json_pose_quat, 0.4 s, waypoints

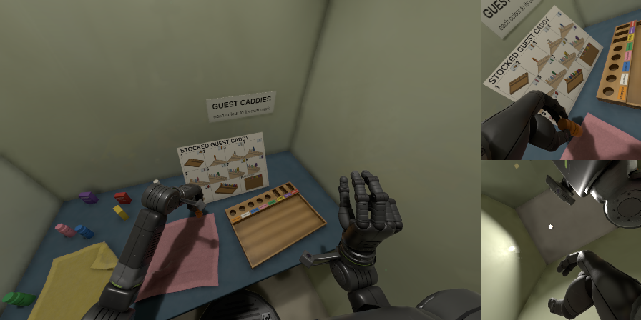R 241 -262 443, 83 -10 55, -52 23 82, 50, tips 15 14 124, 24 79 125, 6 80 125, -10 40 66, -22 39 59. L 437 107 128, 0 0 -100, -93 37 0, 15, tips 15 -30 125, 24 -61 126, 6 -60 125, -10 -42 57, -22 -42 51. Base. Head -9 43. Camera 71 -13 688, 73 -11 -68, -15 -99 0
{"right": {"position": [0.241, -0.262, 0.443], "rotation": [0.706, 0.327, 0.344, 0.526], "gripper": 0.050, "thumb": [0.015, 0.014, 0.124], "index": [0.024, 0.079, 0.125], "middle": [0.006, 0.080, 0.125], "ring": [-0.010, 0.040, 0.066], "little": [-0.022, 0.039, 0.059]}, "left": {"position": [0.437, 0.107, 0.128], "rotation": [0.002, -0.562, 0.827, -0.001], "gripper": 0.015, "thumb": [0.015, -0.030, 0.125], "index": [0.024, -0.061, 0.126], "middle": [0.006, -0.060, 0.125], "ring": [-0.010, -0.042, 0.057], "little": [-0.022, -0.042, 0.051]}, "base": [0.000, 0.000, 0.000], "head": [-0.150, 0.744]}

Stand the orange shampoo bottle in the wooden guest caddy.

{"right": {"position": [0.242, -0.262, 0.443], "rotation": [0.706, 0.327, 0.344, 0.525], "index": [0.023, 0.079, 0.125], "little": [-0.021, 0.039, 0.059]}, "left": {"position": [0.436, 0.001, 0.133], "rotation": [0.001, -0.502, 0.865, -0.002], "gripper": 0.001, "thumb": [0.016, -0.041, 0.122], "index": [0.022, -0.053, 0.124], "middle": [0.006, -0.054, 0.123], "ring": [-0.011, -0.043, 0.056], "little": [-0.021, -0.041, 0.052]}}
